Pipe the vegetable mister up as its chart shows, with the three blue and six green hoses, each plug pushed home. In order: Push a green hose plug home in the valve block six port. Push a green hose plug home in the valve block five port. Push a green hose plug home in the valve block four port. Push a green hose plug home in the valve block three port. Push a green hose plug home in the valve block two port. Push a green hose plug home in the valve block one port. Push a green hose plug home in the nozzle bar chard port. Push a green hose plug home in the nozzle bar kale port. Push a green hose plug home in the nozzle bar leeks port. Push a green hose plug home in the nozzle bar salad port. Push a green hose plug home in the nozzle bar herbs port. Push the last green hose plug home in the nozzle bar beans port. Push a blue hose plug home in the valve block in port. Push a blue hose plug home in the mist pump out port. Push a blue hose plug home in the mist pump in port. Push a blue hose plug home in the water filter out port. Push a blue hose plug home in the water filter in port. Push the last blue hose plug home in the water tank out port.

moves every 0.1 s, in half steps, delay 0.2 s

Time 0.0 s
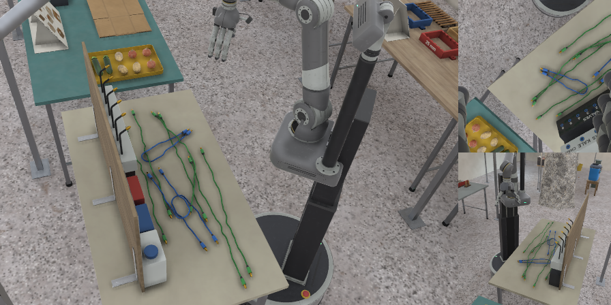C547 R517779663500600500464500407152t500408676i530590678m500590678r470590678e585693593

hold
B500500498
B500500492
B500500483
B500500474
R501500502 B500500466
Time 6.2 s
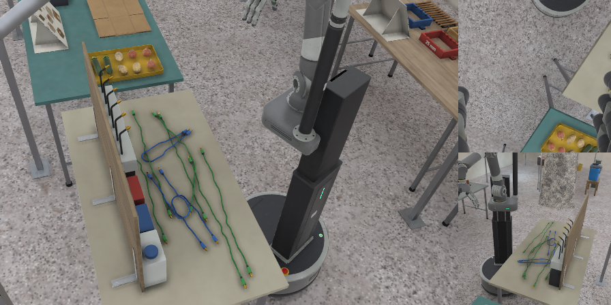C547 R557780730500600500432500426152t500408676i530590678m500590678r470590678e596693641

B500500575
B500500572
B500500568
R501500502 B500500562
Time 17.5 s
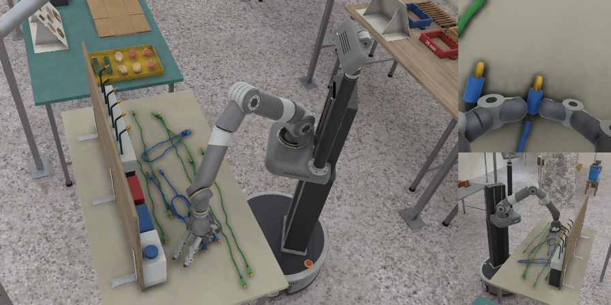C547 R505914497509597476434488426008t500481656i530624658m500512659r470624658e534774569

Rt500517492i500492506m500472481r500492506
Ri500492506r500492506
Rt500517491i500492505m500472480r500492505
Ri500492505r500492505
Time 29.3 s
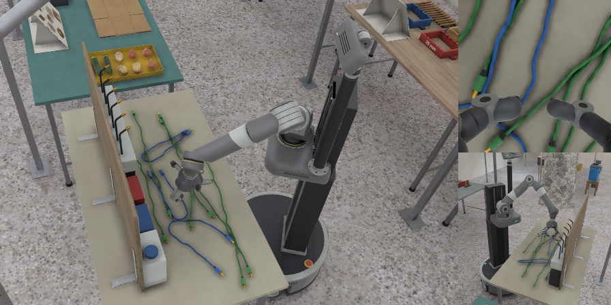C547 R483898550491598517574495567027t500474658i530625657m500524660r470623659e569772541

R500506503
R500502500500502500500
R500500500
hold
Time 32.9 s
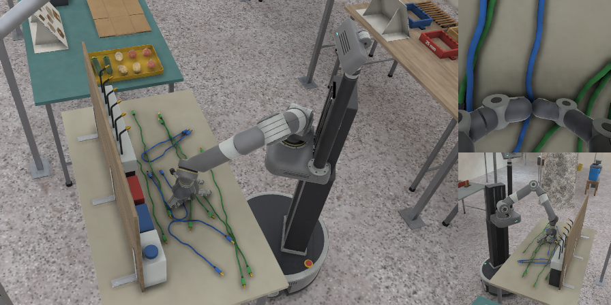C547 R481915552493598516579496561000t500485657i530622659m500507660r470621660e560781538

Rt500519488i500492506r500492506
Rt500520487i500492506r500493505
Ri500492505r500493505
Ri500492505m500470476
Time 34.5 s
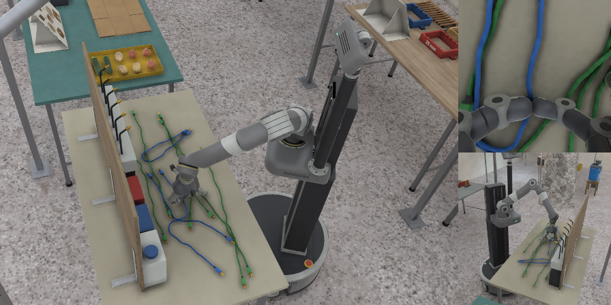C547 R482908552493598517579495561000t500485659i530591678m500506662r470600675e563778539

Ri500503499
R501496502
R500482507
R500460513
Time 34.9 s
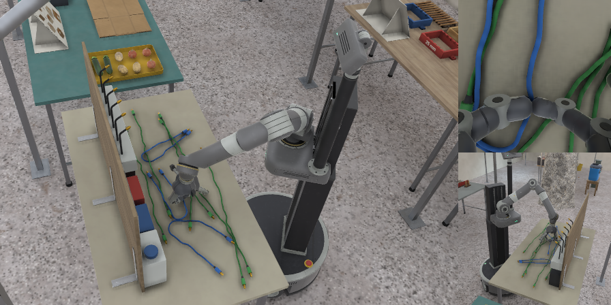C547 R482908553493598517579495561000t500485659i530593677m500506662r470606672e563778539

R501432522
R503414528m500482488
R502404529t500513492m500479486
R500400530t500515490m500476482
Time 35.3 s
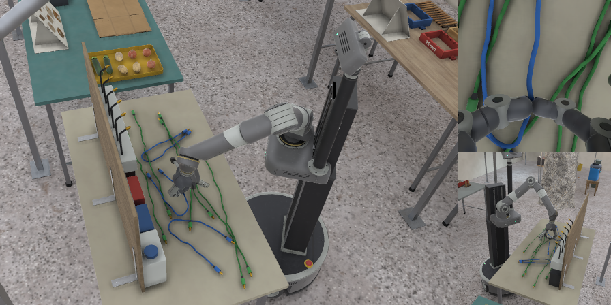C547 R482897556493598517579495561000t500485659i530594676m500506662r470606672e566772542

R500398530502496499500t500517489m500474480
R503398528502492499500t500519487m500471477
R505396526502490499500t500521485m500469474
R505396524502488499500
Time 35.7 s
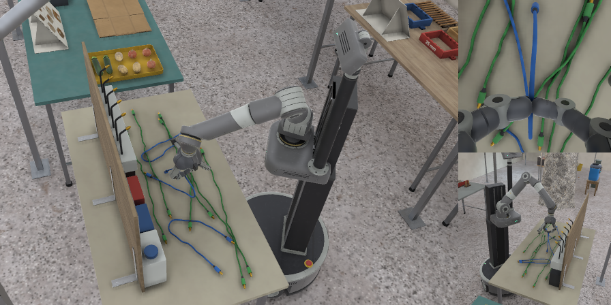C547 R482875562492598516577496563000t500486659i530594676m500506662r470606672e573760551

R504396522502486499500m500468474
R504396522502486499500t500521485
R504396522502486499500
R504396522502486499500t500522485
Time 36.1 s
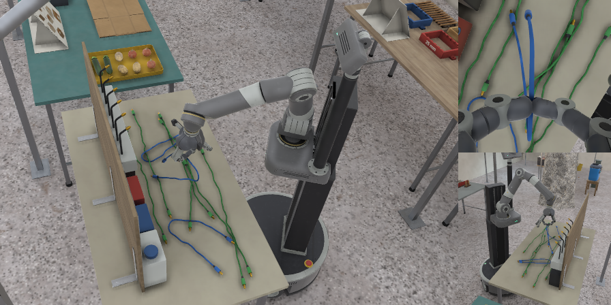C547 R483852567491598515571496570000t500486659i530594676m500506662r470606672e581750564

R506398521502486499500m500468473
R508406517502484499500
R512428506502480499500t500522484
R517452492502474499500
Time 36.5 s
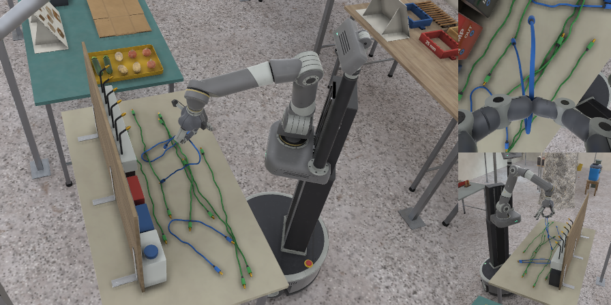C547 R485830572489598514563496578000t500486660i530594676m500506662r470606672e587743578

R523476480502468499500e511486560
R526490475502464499500e505486569
R528496474500464500500e503490566
R529496473499464498500e505494556
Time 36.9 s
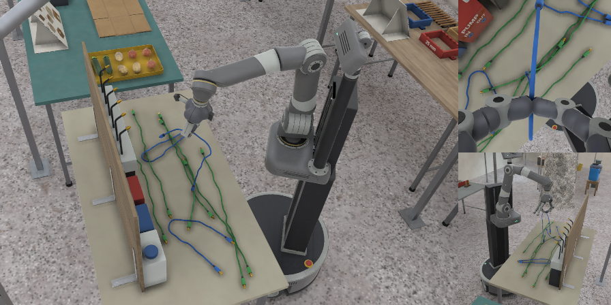C547 R489821570486598512544495590000t500486660i530594676m500506662r470606672e591739591

R529496473499464498500
R528496471500464500500
R528498471500464500500
R529498473500464500500
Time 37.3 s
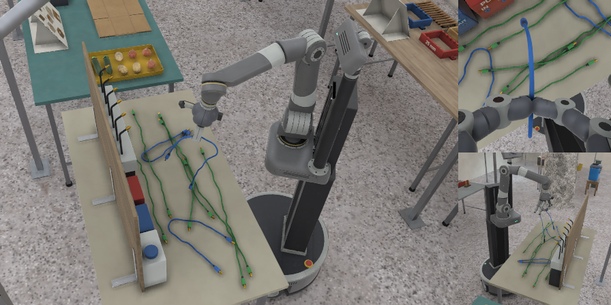C547 R495820564484598508518495598000t500486660i530594676m500506662r470606672e592737604

R528496471499464498500
R527496472499464498500e509500518
R528496471500464500500e509500516
R529496473500464500500
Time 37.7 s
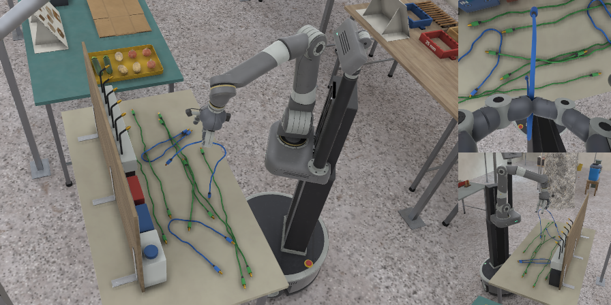C547 R501820557482598503489495599000t500486660i530594676m500506662r470606672e593737611

R529496473500462500500
R528498474500464500500
R528498471499464498500
R528496471499464498500e506500505
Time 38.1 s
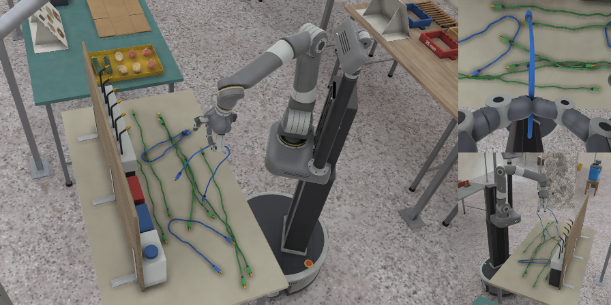C547 R507819551481598498462494592000t500486660i530594676m500506662r470606672e594737615

R528496471500464500500
R528498474500464500500
R529498473499464498500
R528496471499464498500
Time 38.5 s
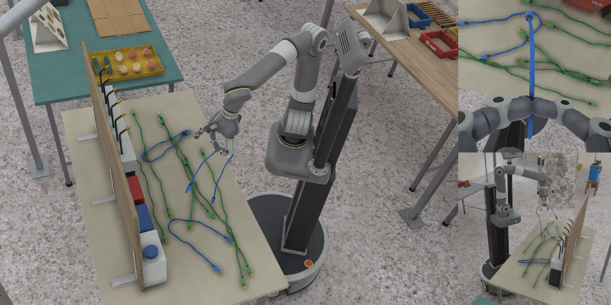C547 R514818544483598493438494578000t500486660i530594676m500506662r470606672e596737617

R528496468500462500500
R529500465500464500500
R531504461499464498500
R533506454499464498500
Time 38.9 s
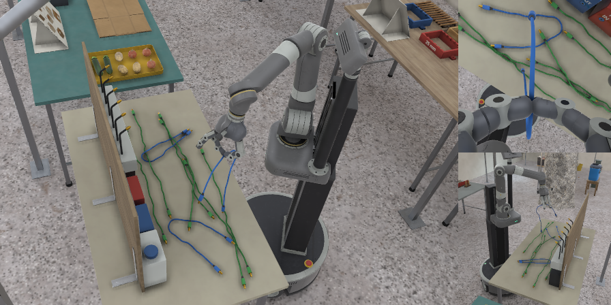C547 R520818537486598489418494557000t500486660i530594676m500506662r470606672e596737618

R534506449498464501500
R533508447498464501500e506498468
R533510447500464500500
R533510447500464500500
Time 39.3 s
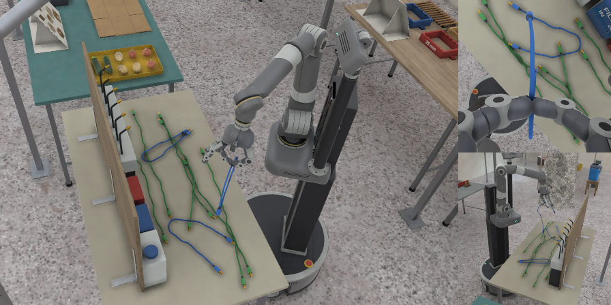C547 R528819526489598485405494532000t500486660i530594676m500506662r470606672e595737615

R534508446499464498500
R534508446499464498500
R534510446498464501500
R533508447498464501500
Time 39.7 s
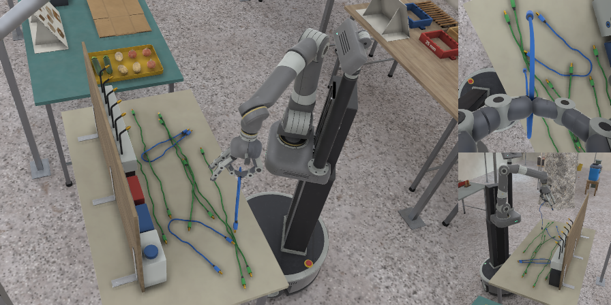C547 R535821515494598483400495504000t500486660i530594676m500506662r470606672e595737607

R533508447499464498500
R533510447499464498500
R533508447499464498500
R530506454500468500500
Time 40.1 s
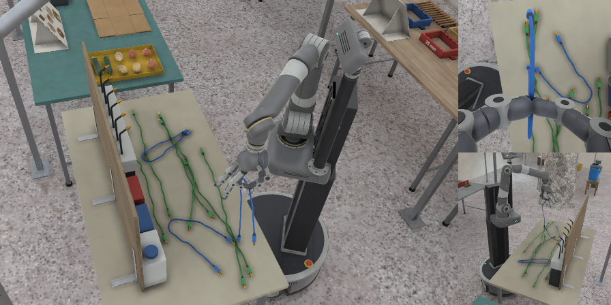C547 R543823503499598482403495476000t500486660i530594676m500506662r470606672e595737598

R521506469498478501500
R513504480497486500500
hold
Rm500468473
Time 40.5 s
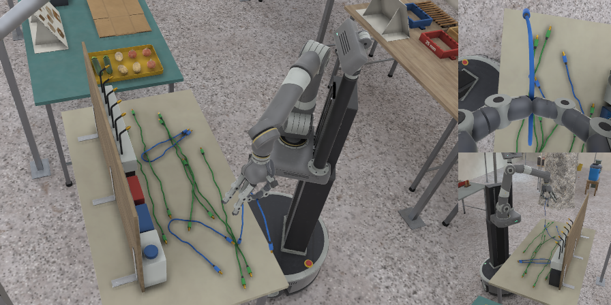C547 R548825494502598482410494456000t500486660i530594676m500506662r470606672e595738591

Rt500519487i500498501m500473479r500501499
Rt500515490i500494502m500477484r500499501
Rt500512492i500495502m500482488
Ri500499500r500502499
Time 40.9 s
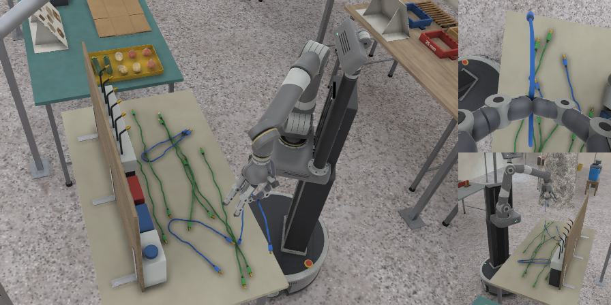C547 R549825493503598482411495455000t500486660i530593677m500506662r470605672e594738590

Ri500502499r500503498
Ri500504499
Ri500503499
hold
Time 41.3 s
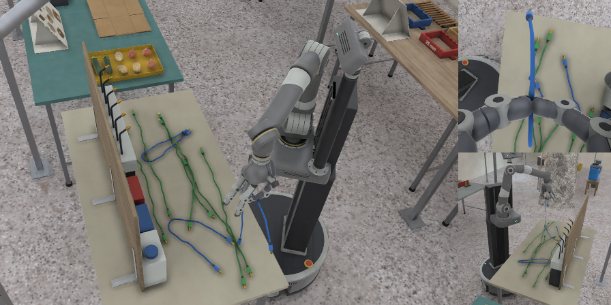C547 R549825493503598482411495455000t500486660i530591677m500506662r470605672e594738590

Rr500503498
hold
Ri500501500
hold
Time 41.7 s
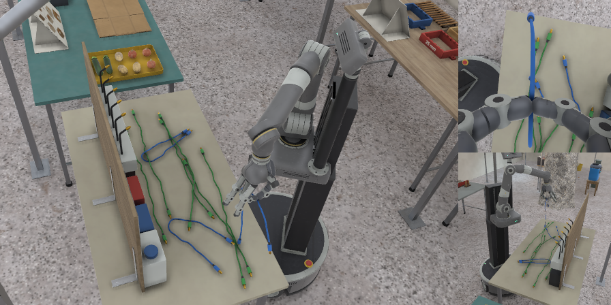C547 R549825493503598482411495455000t500486660i530594677m500506662r470605673e594738590

hold
hold
R507494490
R516486478
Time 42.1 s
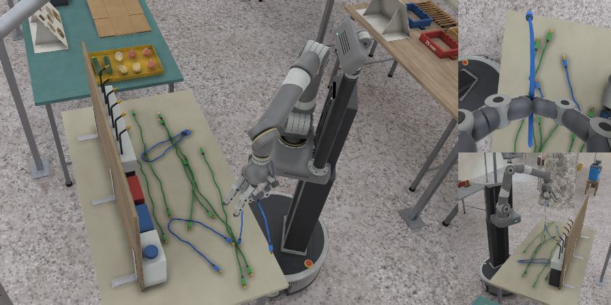C547 R549825493503598482411495455000t500486660i530595677m500506662r470605672e594738590

R527478459
R534474446
R540478437500502500500
R545488433500504500500
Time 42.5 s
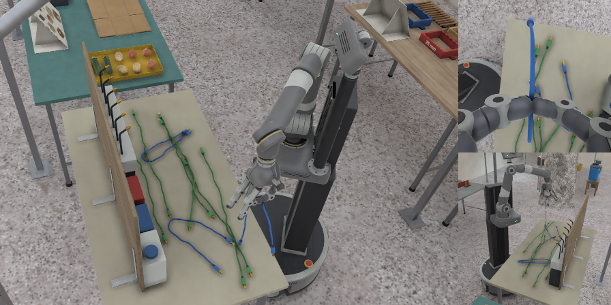C547 R553822487503598482411495455000t500486660i530595677m500506662r470605672e595739587

R545502430500506500500e498514454
R543514437500508500500e496516455
R533528457498508501500t500514491m500479485
R524538482497506500500t500516489m500476482
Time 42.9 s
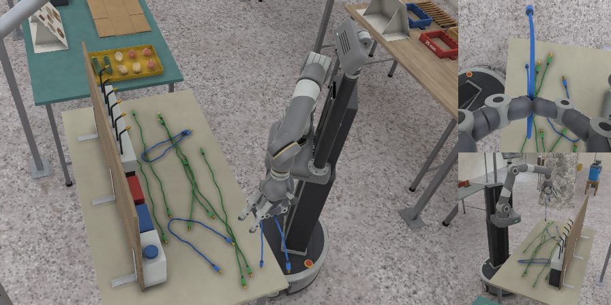C547 R563820472502598483409495458000t500486660i530595677m500506662r470605672e595742577

R511550514497506500500t500518488m500474480
R496562538497506500500t500520486m500471477
R493566550500506500500t500521485m500469474
R493566553500506500500t500522484m500468473
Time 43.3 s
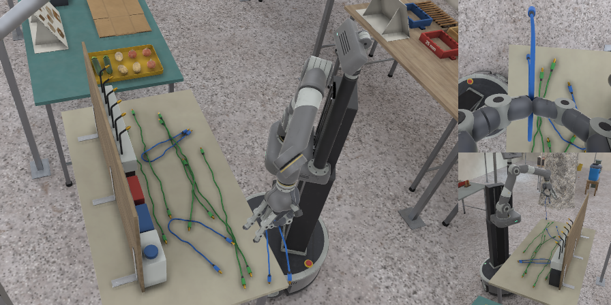C547 R567830470501598482407494463000t500486660i530595677m500506662r470605672e596743574

R493568550
R495570552500504500500
R495570549
R496570548
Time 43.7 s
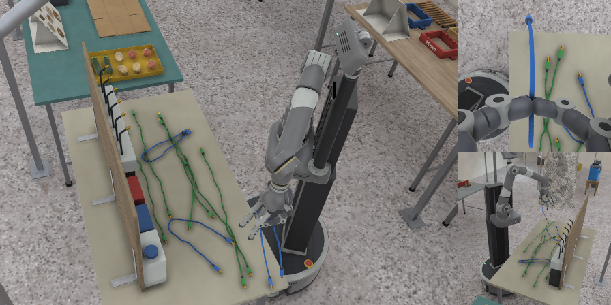C547 R565846481501598482406494466000t500486660i530595677m500506662r470605672e595741580

R498570547
R498570547
R498570547
R498572544
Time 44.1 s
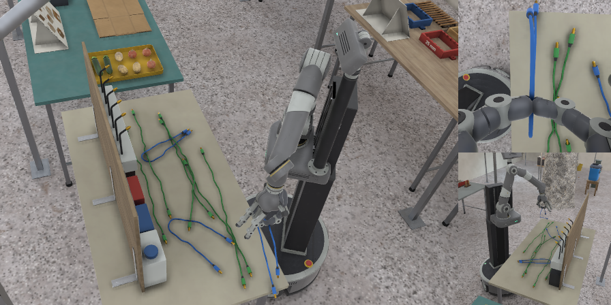C547 R564862492501598482406495467000t500486660i530595677m500506662r470605672e595741582

R499572541
R498574540
R496574538
R495576539e488514464
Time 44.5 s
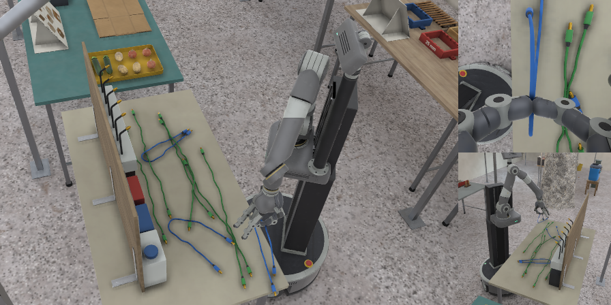C547 R564878501501598482406495467000t500486660i530595677m500506662r470605672e593741580

R495576536
R495574536
R494570532
R496566528
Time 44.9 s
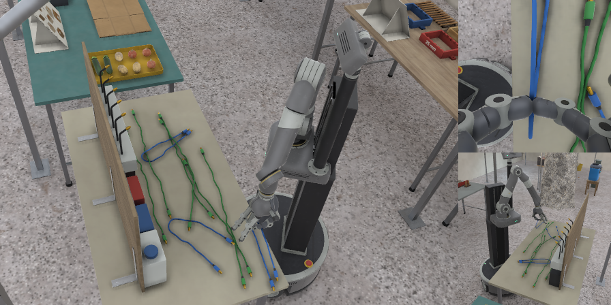C547 R563895509501598482406495467000t500486660i530595677m500506662r470605672e590745572

R497560522
R496552518
R497536512
R499522508i500500499r500504497
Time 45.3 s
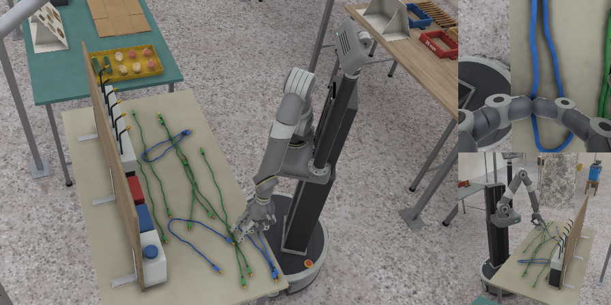C547 R562909515500598482406495467000t500486660i530595677m500506662r470605672e580750564

Rt500514488i500508496m500479481r500505496
R497510502t500500495i500520489m500500493r500510493
Rt500489499i500527483m500516497r500517486
Rt500487500i500521485m500518499r500516487
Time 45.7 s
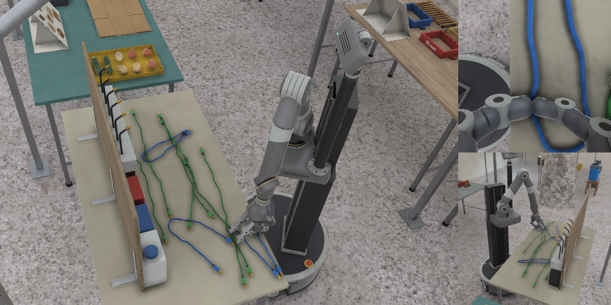C547 R562913516498598481406491467000t500486659i530599674m500506662r470609670e577752561

Rt500488501m500516502r500512489
Rt500495500i500505495m500507501r500506494
Rr500503497
Rr500503498
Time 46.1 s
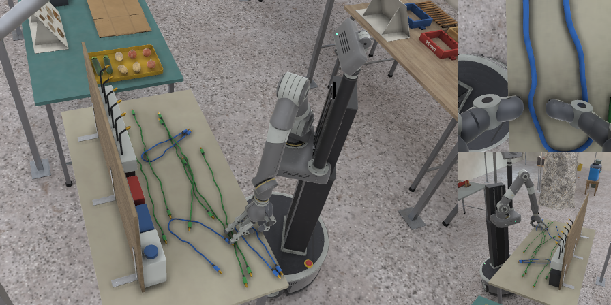C547 R561914516500598482406494467025t500475658i530623658m500523660r470623659e575753561

Rr500503497
hold
hold
hold
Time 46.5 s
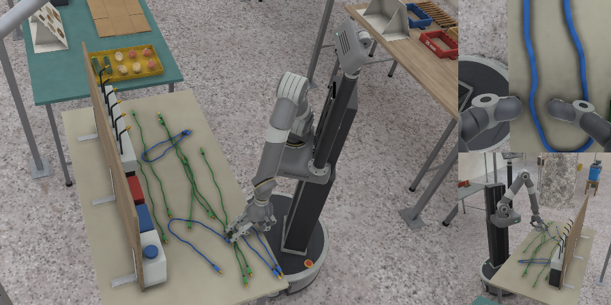C547 R561914516500598482406495467027t500474658i530624657m500524660r470624658e575753561

hold
R501498502
R499488506
R497476510
R498460517
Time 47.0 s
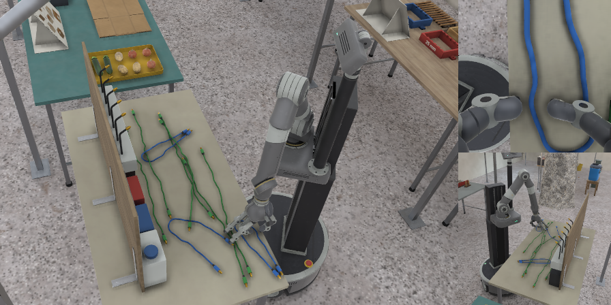C547 R562913516501598482406495467027t500474658i530624657m500524660r470624657e575753561

R499448521
R496454518
R497470512
R499488506
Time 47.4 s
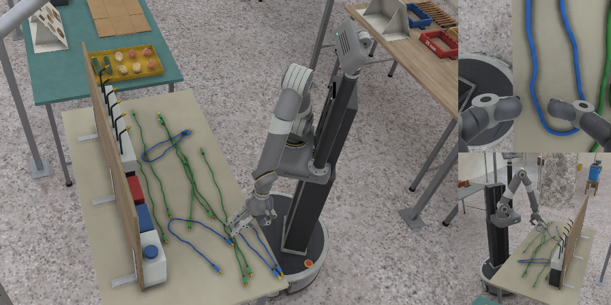C547 R561905520500598482406494467026t500474658i530624657m500524660r470624657e580747569

hold
R500500500
hold
R498500501t500495500m500504500
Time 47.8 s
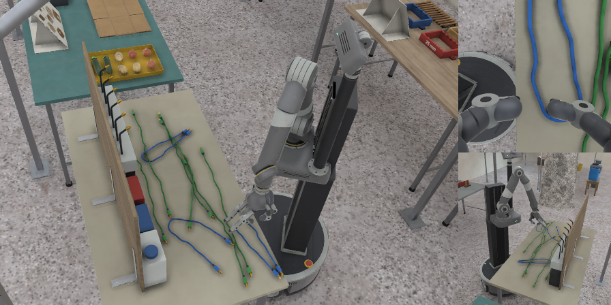C547 R561901521500598482406494467026t500474658i530624657m500524660r470624657e583745573

R489498511498504501500t500488502m500513503
R474496525496508501500t500485509m500520516
R454492542494512502500t500483516m500516515
R437488556494518502500m500510511
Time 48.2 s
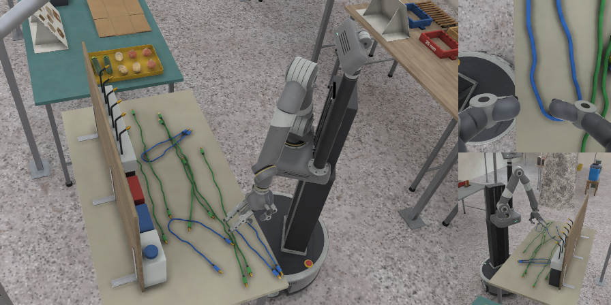C547 R559901522500598482405494469035t500470658i530624657m500528661r470624657e582745574

R427488563491520502500e481490545
R424488568491522502500e488492540
R424488568492522503500e488494540
R425488567494520505500t500501499e483494541
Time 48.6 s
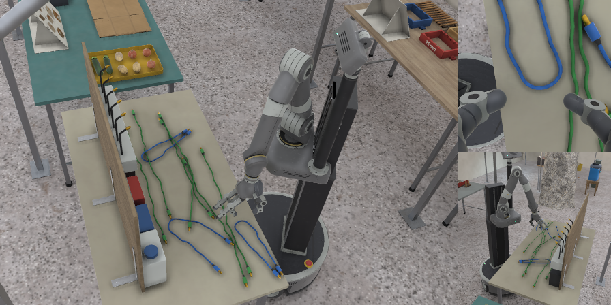C547 R547899533496597476402492481070t500453674i530624657m500546677r470624657e578743583

R425490567494520505500e480496540
R424492568492522506500e479498539
R422494570492522506500e478502534
R423494571495522506500e474504532
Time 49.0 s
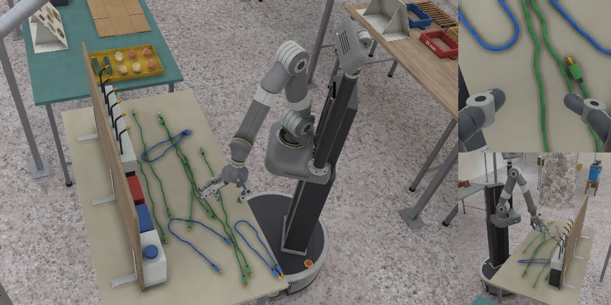C547 R530896548490595472401488497070t500453675i530624657m500546677r470624657e574742592

R422496570495522506500e473506531
R421498571493522508500e471508527
R421500571493522508500
R421500571495520506500
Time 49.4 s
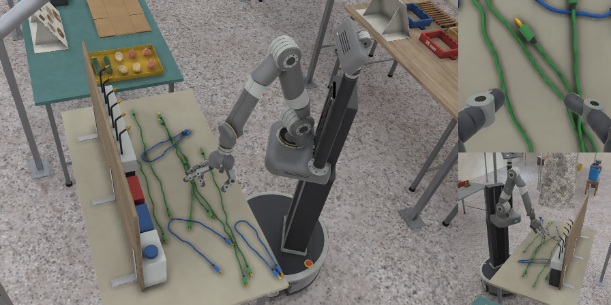C547 R512895564481593469402485515070t500453675i530624657m500546677r470624657e568742599

R422498570496520508500
R422498570494522509500
R421498568494522509500
R421498571496522508500
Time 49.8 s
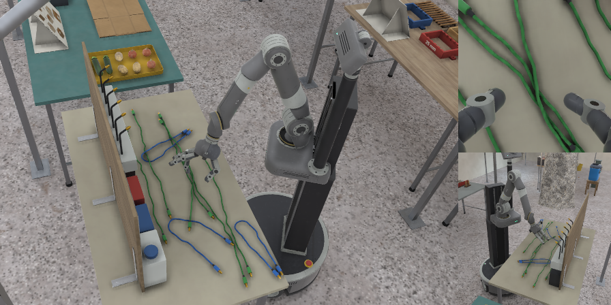C547 R495895579471591469407481531070t500453675i530624657m500546677r470624657e561745605

R422498570496522508500
R422498570496522511500
R422498570497522510500
R421498571497522510500
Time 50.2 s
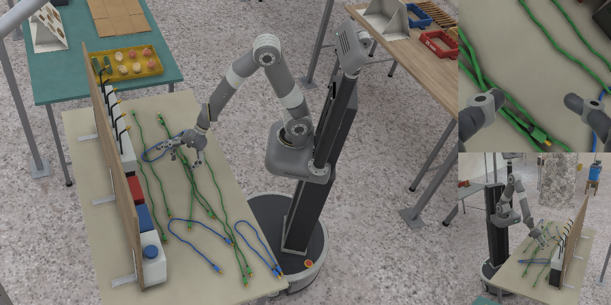C547 R477895595461587471414478547070t500453675i530624657m500546677r470624657e553749610

R421498571497520510500
R422498570497520510500
R422498570497522510500
R421500568499522511500
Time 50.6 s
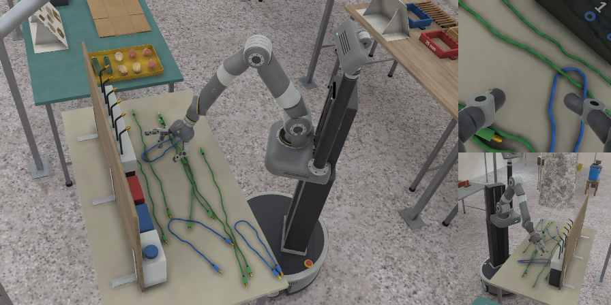C547 R459895610451584476425474560070t500453675i530624657m500546677r470624657e545754615

R421502568500520510500
R423506567500520510500
R422506570500522510500
R422508570500522510500
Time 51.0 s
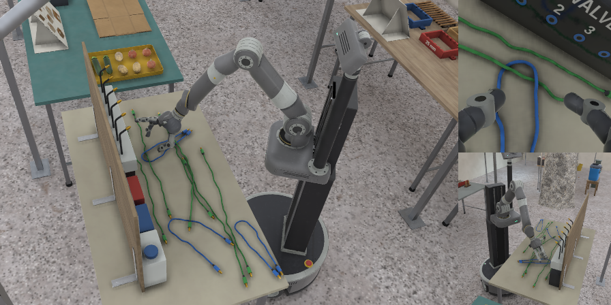C547 R439895628442580484438470573070t500453675i530624657m500546677r470624657e535762619

R421508568501520512500
R423508567501520512500
R424506566502520509500
R427506563502520509500
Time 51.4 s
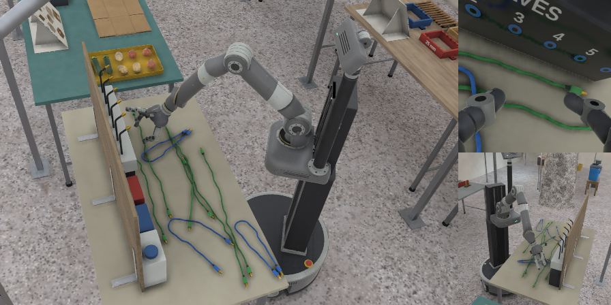C547 R424897641435576492451467580070t500453675i530624657m500546677r470624657e528770622

R442506549502516509500
R462504532502510506500
R479498516502506503500
R492498503
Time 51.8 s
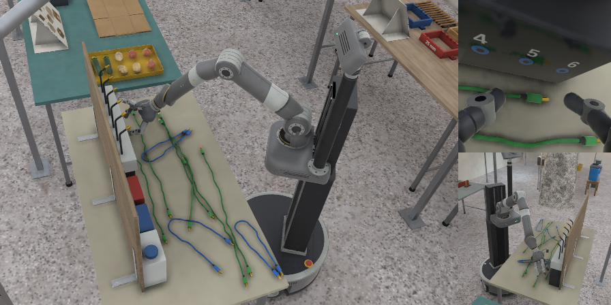C547 R409899655431572501464464586070t500453675i530624657m500546677r470624657e521779625

hold
R499500498
hold
hold
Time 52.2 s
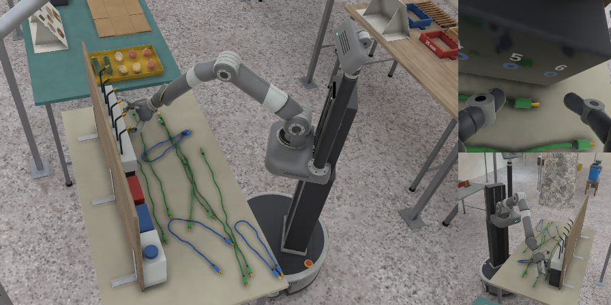C547 R407899657430571504467463587070t500453675i530624657m500546677r470624657e520781625

R493504500
R486510501
R480518503
R475522504
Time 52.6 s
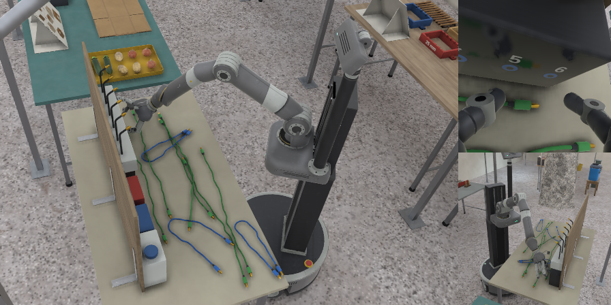C547 R405900657430571504467463587070t500453675i530624657m500546677r470624657e519783625

R483524501
R492524499
R497518500
R500512500
